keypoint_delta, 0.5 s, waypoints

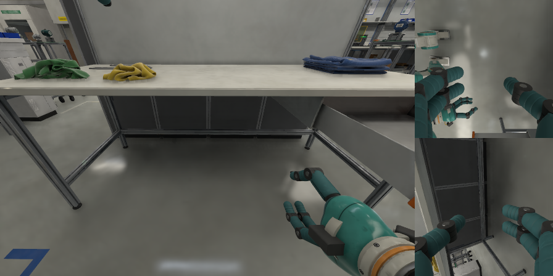R 176 248 191, -1 44 90, 2 90 -44, 46, tips 0 -32 146, 12 30 147, -12 31 147. L -134 -59 223, 1 100 5, 0 -5 100, 50, tips 0 34 146, 12 -33 147, -12 -33 147. Base. Head 0 32. Camera 932, 0 53 85, 100 0 0

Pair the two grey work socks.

R501500500499496502499504498t500499500i500500500m500500500 L501500500t500500500i500501500m500500500 B515574501
